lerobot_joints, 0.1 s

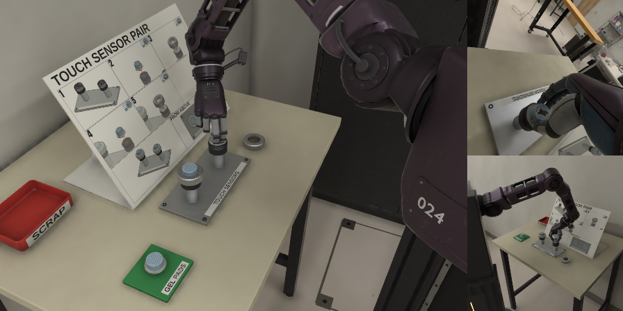R joints 24 117 -99 89 0 60 28, 105 -506 92, 0 0 -100, 46 89 0, 22, tips 13 21 104, 20 54 105, 5 55 105, -8 34 53, -17 33 48. Torso joints 672. Base. Camera 497 112 630, -44 -63 -63, -82 57 0
{"j1.pos": 24.0, "j2.pos": 116.7, "j3.pos": -98.7, "j4.pos": 89.1, "j5.pos": 0.5, "j6.pos": 59.5, "j7.pos": 27.8, "grip.pos": 27, "thumb_x.pos": 13.0, "thumb_y.pos": 20.8, "thumb_z.pos": 104.2, "index_x.pos": 19.7, "index_y.pos": 54.3, "index_z.pos": 105.5, "middle_x.pos": 5.1, "middle_y.pos": 55.4, "middle_z.pos": 104.7, "ring_x.pos": -8.2, "ring_y.pos": 33.6, "ring_z.pos": 52.7, "little_x.pos": -17.2, "little_y.pos": 32.7, "little_z.pos": 47.6, "t1.pos": 671.6, "forward.pos": 0.0, "left.pos": 0.0, "turn_left.pos": 0.0}

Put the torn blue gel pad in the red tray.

{"j1.pos": 23.4, "j2.pos": 118.5, "j3.pos": -97.5, "j4.pos": 90.0, "j5.pos": 0.4, "j6.pos": 60.4, "j7.pos": 28.9, "grip.pos": 9, "thumb_x.pos": 14.0, "thumb_y.pos": 36.8, "thumb_z.pos": 99.2, "index_x.pos": 18.7, "index_y.pos": 42.3, "index_z.pos": 101.5, "middle_x.pos": 5.1, "middle_y.pos": 46.4, "middle_z.pos": 101.7, "ring_x.pos": -8.3, "ring_y.pos": 33.6, "ring_z.pos": 51.5, "little_x.pos": -17.2, "little_y.pos": 32.7, "little_z.pos": 45.6, "t1.pos": 671.6, "forward.pos": 0.0, "left.pos": 0.0, "turn_left.pos": 0.0}
